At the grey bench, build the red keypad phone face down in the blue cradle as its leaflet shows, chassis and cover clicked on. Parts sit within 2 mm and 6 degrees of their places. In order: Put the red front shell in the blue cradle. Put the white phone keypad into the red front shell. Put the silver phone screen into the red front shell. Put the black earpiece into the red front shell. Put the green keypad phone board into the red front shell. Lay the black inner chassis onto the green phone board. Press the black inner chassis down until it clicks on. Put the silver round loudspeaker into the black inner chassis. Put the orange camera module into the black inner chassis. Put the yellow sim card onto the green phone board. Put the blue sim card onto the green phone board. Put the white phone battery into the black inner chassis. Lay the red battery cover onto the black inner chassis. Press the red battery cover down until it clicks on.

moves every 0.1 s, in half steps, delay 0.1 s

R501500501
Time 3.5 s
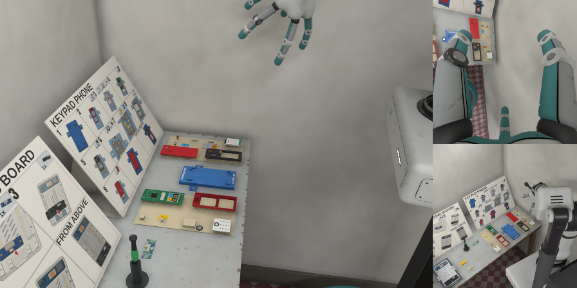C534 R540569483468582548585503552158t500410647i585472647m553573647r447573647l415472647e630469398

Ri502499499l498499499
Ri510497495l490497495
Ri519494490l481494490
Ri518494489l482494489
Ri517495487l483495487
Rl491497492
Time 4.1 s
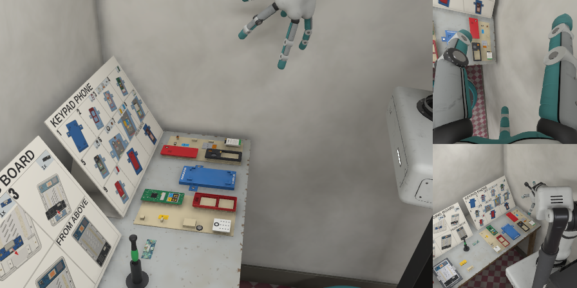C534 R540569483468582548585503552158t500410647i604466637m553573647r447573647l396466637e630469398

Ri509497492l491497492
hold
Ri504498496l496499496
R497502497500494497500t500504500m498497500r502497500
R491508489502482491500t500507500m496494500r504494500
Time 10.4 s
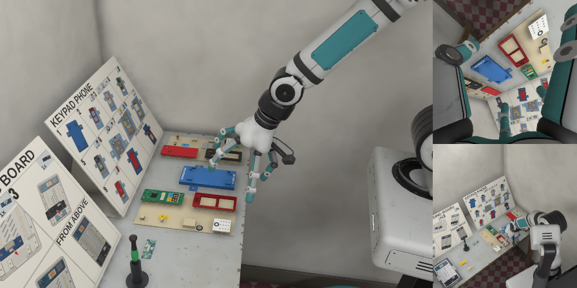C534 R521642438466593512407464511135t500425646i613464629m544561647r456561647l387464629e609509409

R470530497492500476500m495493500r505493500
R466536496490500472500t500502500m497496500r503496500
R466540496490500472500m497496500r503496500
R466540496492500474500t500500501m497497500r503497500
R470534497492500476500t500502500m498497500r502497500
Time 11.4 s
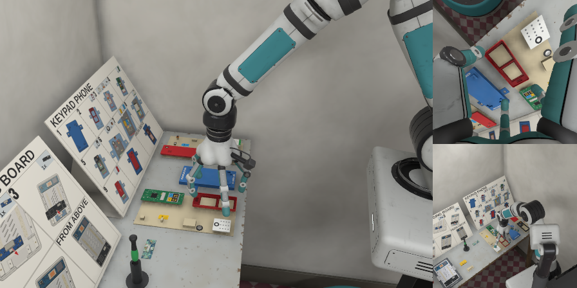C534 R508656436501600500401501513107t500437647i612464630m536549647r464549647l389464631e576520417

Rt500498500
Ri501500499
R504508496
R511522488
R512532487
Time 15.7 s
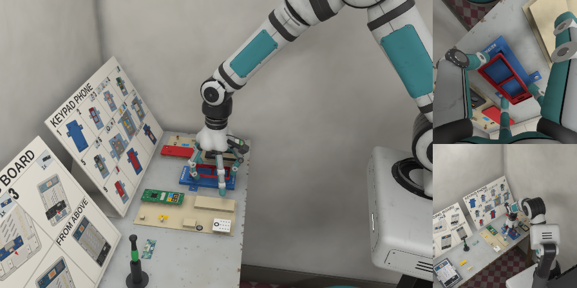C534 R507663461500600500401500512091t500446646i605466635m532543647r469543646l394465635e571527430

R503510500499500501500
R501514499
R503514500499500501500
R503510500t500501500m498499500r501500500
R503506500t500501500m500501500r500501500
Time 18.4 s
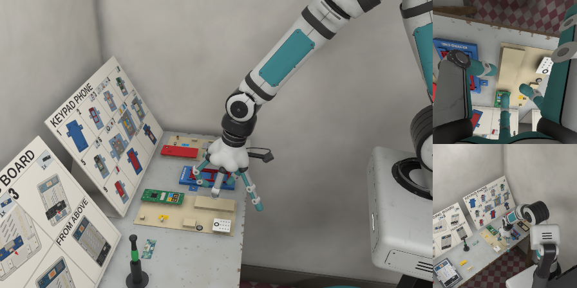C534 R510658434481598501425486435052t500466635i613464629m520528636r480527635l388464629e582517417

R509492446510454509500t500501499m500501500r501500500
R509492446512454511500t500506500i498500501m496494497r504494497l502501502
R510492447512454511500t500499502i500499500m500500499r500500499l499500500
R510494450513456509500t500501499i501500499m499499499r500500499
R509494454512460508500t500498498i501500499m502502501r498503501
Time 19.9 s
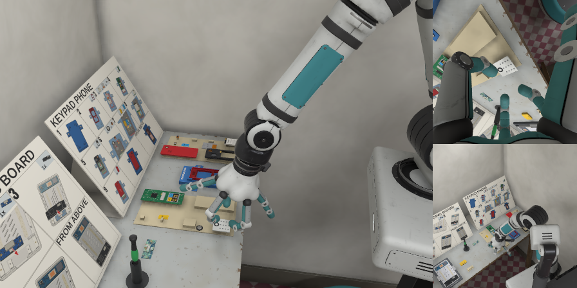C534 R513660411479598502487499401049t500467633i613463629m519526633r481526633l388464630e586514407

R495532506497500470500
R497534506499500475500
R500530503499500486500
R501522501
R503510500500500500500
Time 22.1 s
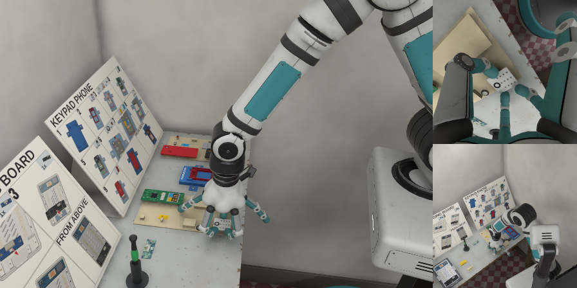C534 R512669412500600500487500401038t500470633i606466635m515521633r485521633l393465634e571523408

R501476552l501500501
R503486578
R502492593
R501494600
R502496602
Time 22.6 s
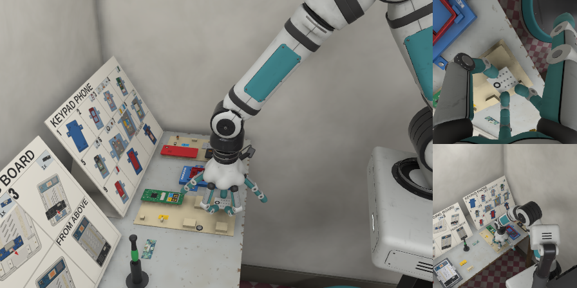C534 R512664428500600500487500401038t500470633i604466637m515521632r485521632l396466637e574521415

R502496599i501500499m499499499l499500499
R502496593
R503496581501502501500
R503498565i499500500l501500500
R502508540
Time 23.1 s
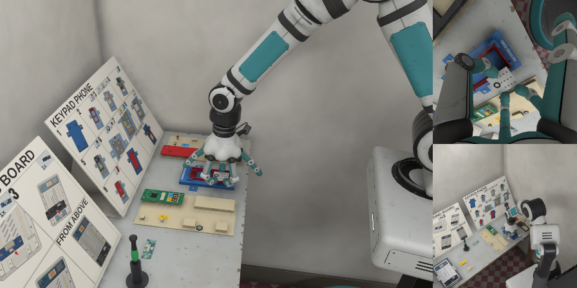C534 R512663455500600499487499401038t500470633i605466636m515521632r485521632l396466636e574524428

R501516520
R502512507
hold
hold
hold
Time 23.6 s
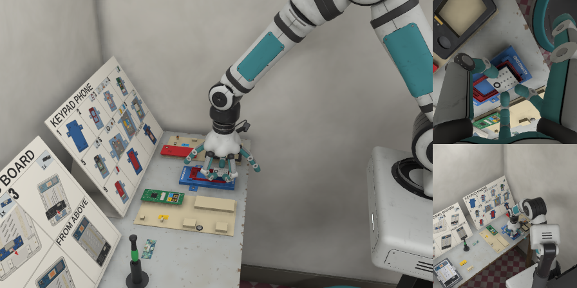C534 R512666459500600500487500401038t500470633i603466637m515521632r485521632l397466637e572526429

hold
R503504500
R501510499501500499500
R501510499
R500506500500500500500
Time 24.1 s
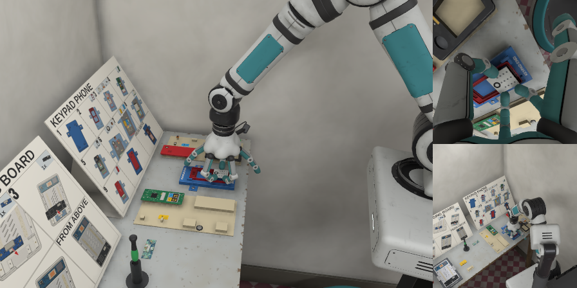C534 R512667459501600501487501401038t500470633i603466636m515521632r485521632l397466637e571527429

R501502501
hold
Rr500497500
hold
Rm500499500r500498499
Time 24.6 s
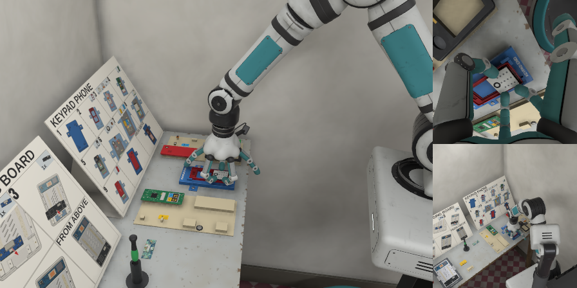C534 R512668459500600501487501401038t500470633i603466636m515521632r485520633l397466637e571527430

R503500500t500501500r500500499
Rt500499500m501500500r500501500
Rm501501500
Rt500498500r499501500
R501500501m501502500r499502500
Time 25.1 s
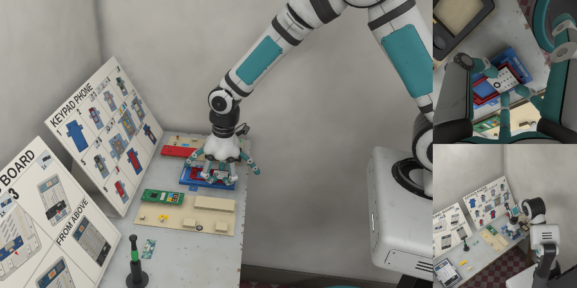C534 R512668459500600501487501401039t500470633i603466636m516521632r485521632l397466637e571527430

Rt500496501m502503500r497503500
Rt500496502m502503500r497503500
Rt500496502r498503500
Rr499501500
hold
R501498501t500494504i501500500m501502501r499501500l499500500
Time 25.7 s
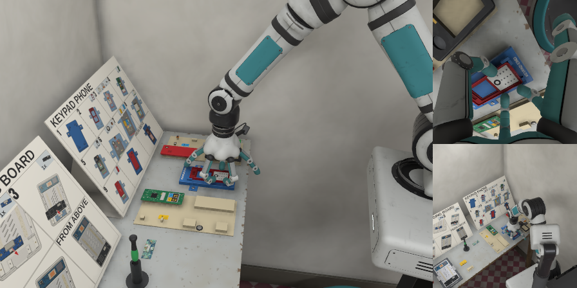C534 R512668459500600501487501401047t500467633i603466636m518525632r482524632l397466637e571527430

R499478504499508501500t500495504i505499497m502502502r498502502l495498496
R495458512499520504500i507498495l493498495
R483462525496542510500t500502500i506498495l493498495
R472476537495564514500t500504497i504499496l495499496
R468484544492576517500r500501500
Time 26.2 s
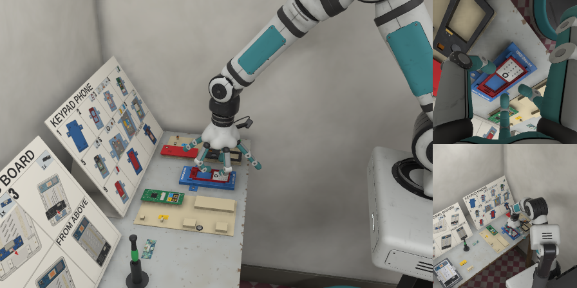C534 R509661463495600499463498407052t500464636i610464631m520526634r481526634l389464631e574525430

R470486545490578518500t500502499i502499498l498499498
R471486544488576516500t500501500
R470486543485574516500
R470486543484574518500l499500499
R468488544482574516500
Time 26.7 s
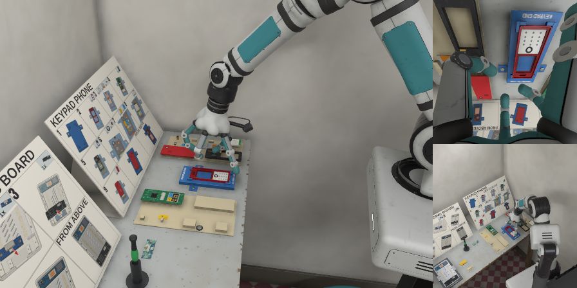C534 R499658475478598498412480457050t500467634i613463629m520526634r481527634l387463629e575526435

R470488543478574515500
R468486544475572515500
R470486543474572517500
R470486543471570517500
R470486543468570517500
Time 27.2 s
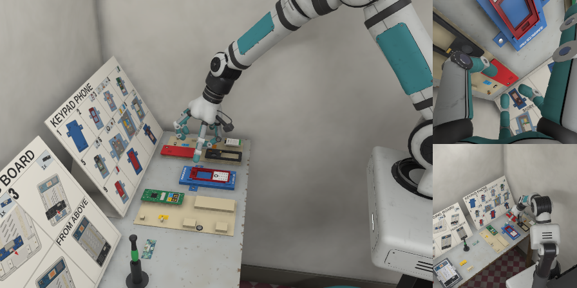C534 R489654488461592497414465537050t500467634i613463629m520526634r481527634l387463629e574530442

R470488543467568516500
R470486543465566515500
R470488543463564515500
R473498535467554513500
R481512524475540510500
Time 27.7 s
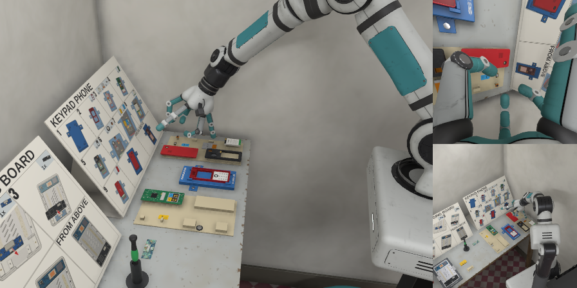C534 R479652500447585495458479588050t500467634i613463629m520526634r481527634l387464629e572536449

R491520513486522506500
R500520503
R505512494501494501500
R511504488501486501500
R513502485500482500500
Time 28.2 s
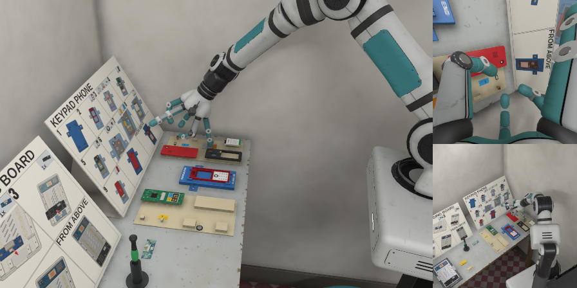C534 R479655500445583493463483591050t500467634i613463629m520526634r481527634l387463629e571539451

R515502481500480500500
R516502479500480503500
R517500481500480503500
R515502484499482501500
R512498487499486501500t500502498m499499498r501499498
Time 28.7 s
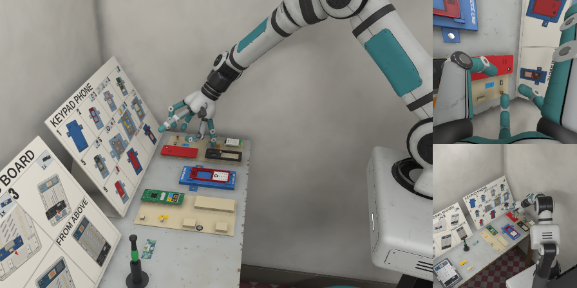C534 R482656496447583485449483584050t500467634i613463629m520526634r481527634l387464629e572538451

R508484491t500502499m499499499r501498499l501500501
R507472495499502501500t500503499i498501502m498498499r502497499l502500502
R518472500493524493500m499499500r501499500l502500501
R533482503488544486500t500499501i500501500m500501501r499501501l501500500
R538496502485554484500t500497501i501500499m501502501r498502501l498499498
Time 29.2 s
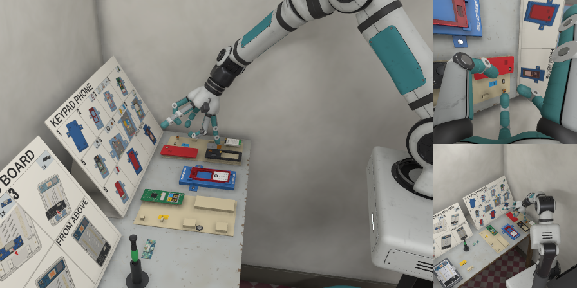C534 R487651495449585487460490591046t500469633i611464631m518525633r482525633l391464633e576533448

R538506502485558484500l498499498
R538510502485560487500l496499496
R540508501488562489500
R540508501490562491500
R537508501490560493500
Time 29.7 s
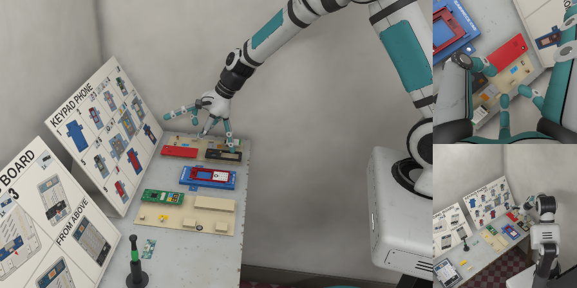C534 R497653496456590501511504599050t500467634i612464629m519526634r480526634l388464630e579529444

R540510501490562496500
R540508501491562498500
R537508501493558499500
R533508503494554500500
R531508501496550502500
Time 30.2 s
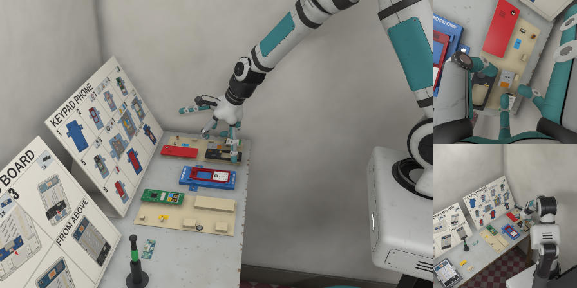C534 R507656497463592517563511577050t500467634i612464629m519526634r480527634l387463629e582525440

R528506501497544503500
R527506500497542503500
R518504500497530503500
hold
hold
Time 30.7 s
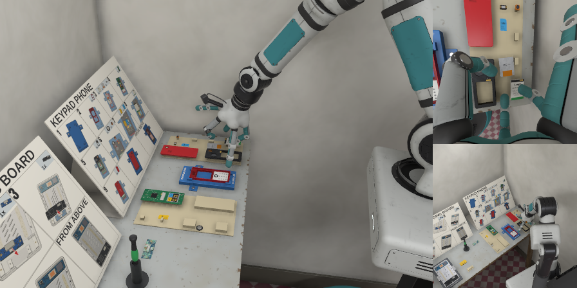C534 R513658498469591526585515550050t500467634i612464629m519526634r480527634l387463629e583523438

hold
hold
hold
R504498498
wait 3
R493512507487506491500
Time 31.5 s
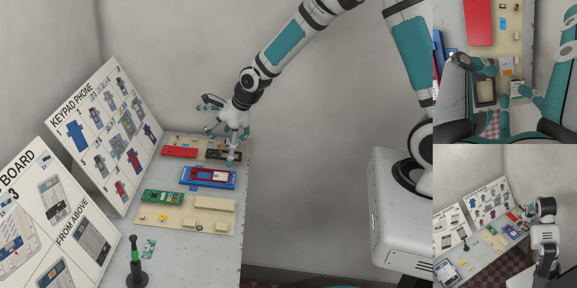C534 R513658498469591526585515550050t500467634i612464629m519526634r480527634l387463629e583523438

R485524514475510480500
R481528518470510476500
R482526516472510477500
R484530515473512479500
R487532515478510480500
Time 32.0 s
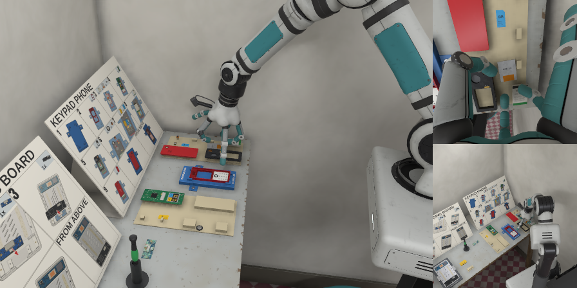C534 R510664501486599509591509541050t500467634i612464629m519526634r480527634l387463629e574533446

R492530509485506487500
R499526501
R501514499
hold
Rm501501501
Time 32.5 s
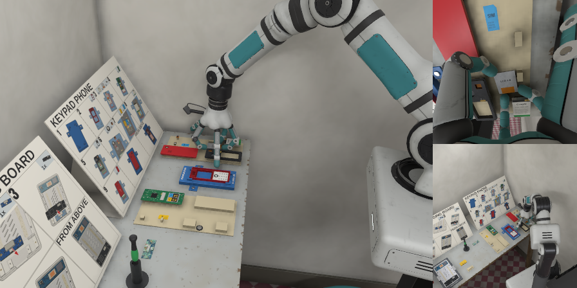C534 R508672502497600497593504535050t500467634i612463629m519526633r480526634l387463629e568543452

Rr500501501
Rt500502498m500499499r501499499
Rt500505499m497496499r503496499
R501502501
Rm497496500r503496500
Rt500499500m500500499r501499500l501500501
Rt500499499i497501503r501499499l503501503
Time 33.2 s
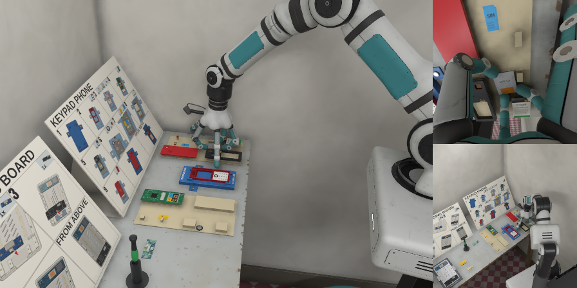C534 R508672502497600498593504536043t500470634i612463630m517523633r482524633l387463629e568543452

Ri495502504l504501504
R501500499i495502505l505502505
Ri496502503m500500501
R501498499t500501499i497501502l501500501
R501488499
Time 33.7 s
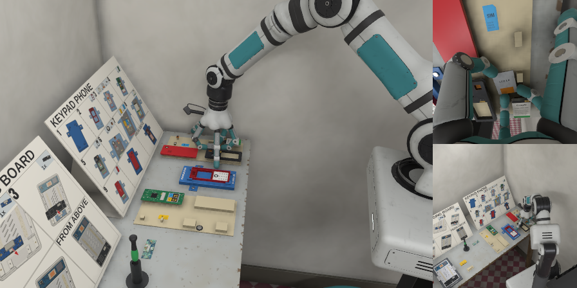C534 R508672502496600498593504535044t500468633i607465634m518524632r483524632l392465634e568543452

R500474497
R498458490500502500500m499499499
R497452476
R492466447501504499500i500500501
R486486420500506497500
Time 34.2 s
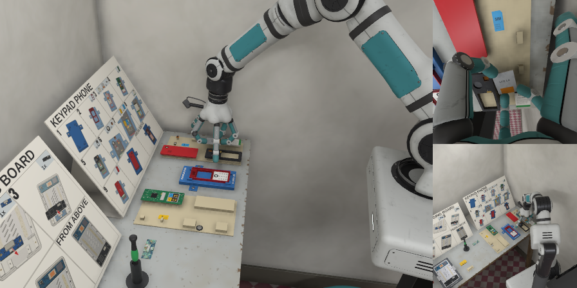C534 R507663498496600498594504534044t500469632i605466635m517523632r483524632l392465633e570536447

R484496405500508497500
R484498405503508497500i502499498
R484498410503506497500
R486498414500506497500
R488500427499506499500
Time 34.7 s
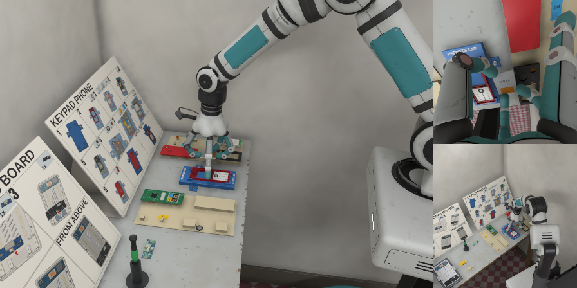C534 R503663473499600500596501528044t500469632i605466636m517523632r483524632l392465633e568531434

R490502442500504500500
R495508463500502500500
R499516483m500499500r499499500
R501512496
hold
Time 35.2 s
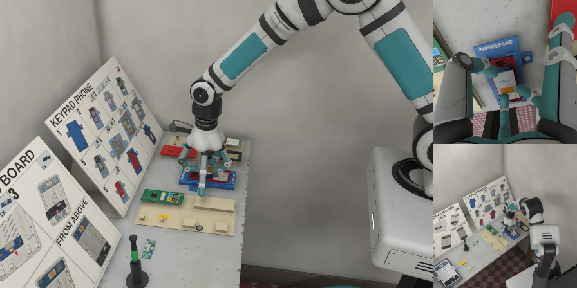C534 R501665462500600500597500525044t500469632i605466636m517523632r482524632l392465633e566531431

hold
hold
R501504499
R501510499500498500500
R503510500
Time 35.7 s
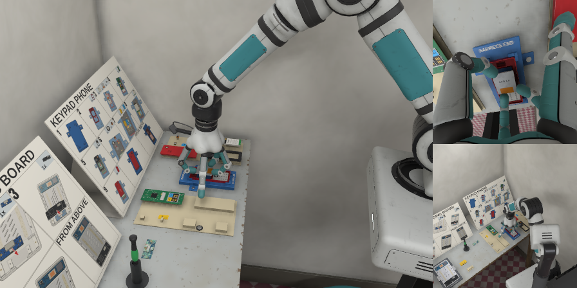C534 R500666462500600500597500525044t500469632i605466636m518523632r482523632l392465633e566531431

R501506501
hold
hold
hold
R503498500500498500500
R501500501500496500500i502499498m499500500r501500500
